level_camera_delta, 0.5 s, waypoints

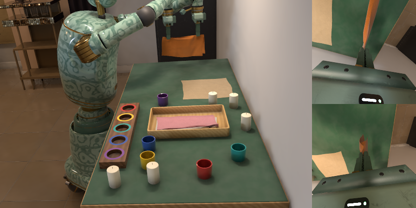R 33 466 1801, -1 100 -1, -6 1 100, 2. L 199 465 1812, 0 100 0, -4 0 100, 2. Base. Camera 1467, -3 44 90, 100 8 0

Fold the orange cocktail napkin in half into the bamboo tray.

R500500499500500500499 L500500499500500500501 B511361483
